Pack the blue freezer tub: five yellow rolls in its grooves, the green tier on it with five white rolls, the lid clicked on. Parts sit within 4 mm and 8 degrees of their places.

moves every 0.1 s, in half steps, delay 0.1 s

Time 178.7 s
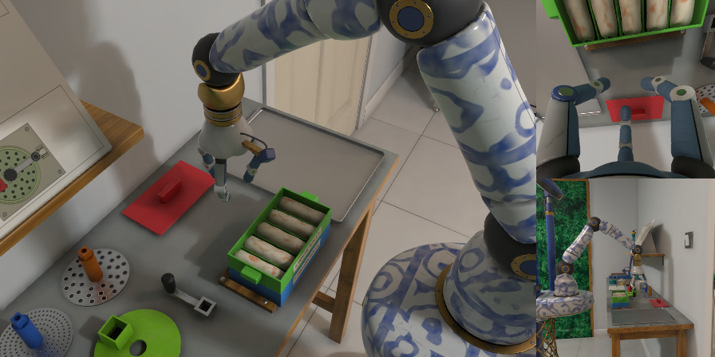C546 R479661398501600499404500471051t500467646i529516647m471517646e535556358

R416520542501564502500
R421526543501564502500
R424532540501564502500
R431536536503558503500
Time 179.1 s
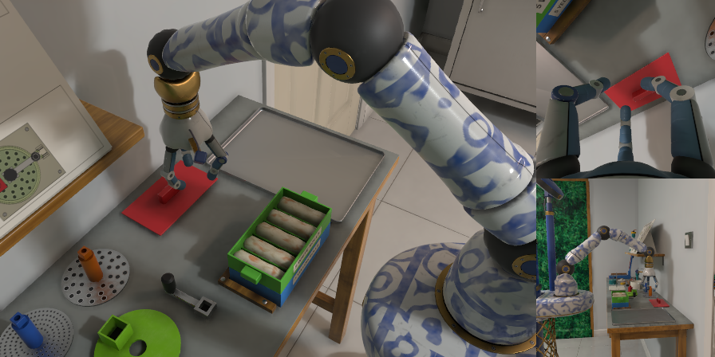C546 R460666408501600499403501524051t500467646i529516647m471517646e517575364

R442540531503548503500
R458538522501534502500
R473536516501520502500
R486526510501508502500
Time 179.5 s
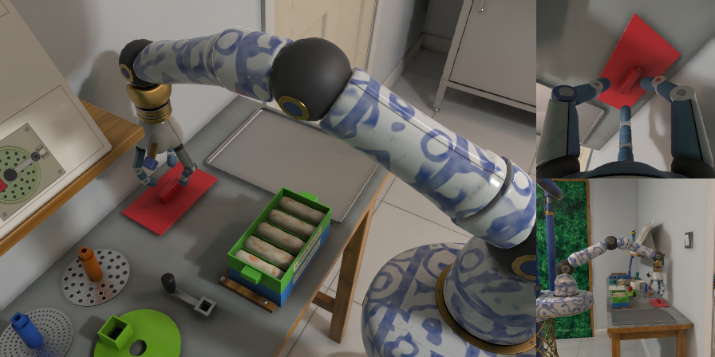C546 R448674413501600500415501553051t500467646i529516647m471517646e510589368

hold
hold
hold
hold
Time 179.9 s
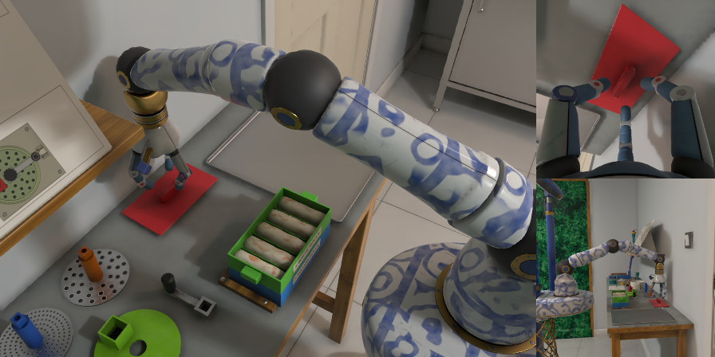C546 R447676414501600500416501555051t500467646i529516647m471517646e510591369

hold
hold
hold
hold
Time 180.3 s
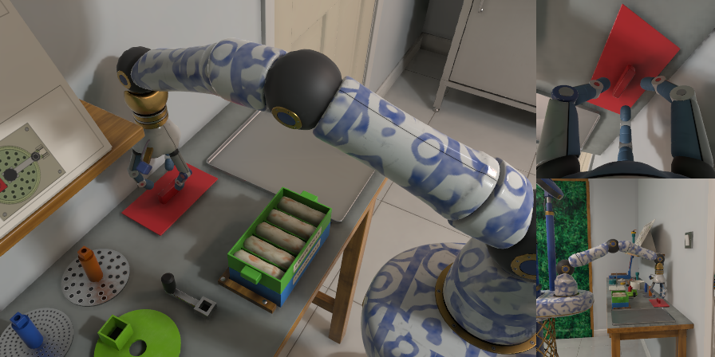C546 R447676414500600500416500555051t500467646i529516647m471517646e510591369

hold
hold
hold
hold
